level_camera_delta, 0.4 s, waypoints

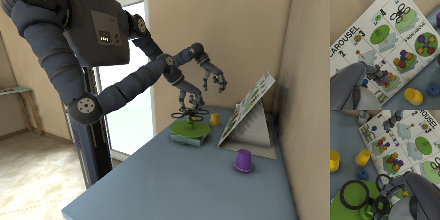R 100 209 638, 0 100 -1, 99 0 16, 32, tips 15 24 124, 24 71 125, 6 70 125, -10 43 56, -22 42 51. L 239 152 791, 0 100 0, -79 0 62, 60, tips 15 -10 124, 24 -84 125, 6 -84 125, -10 -40 66, -21 -39 60. Base. Camera 336, -1 30 95, 100 4 0

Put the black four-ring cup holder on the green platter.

R498520499499500500485t501510498i499493498m500495499r500500499l500500500 L500500500500500500501t500500500i500500500m500500500r500500500l500500500 B500500500
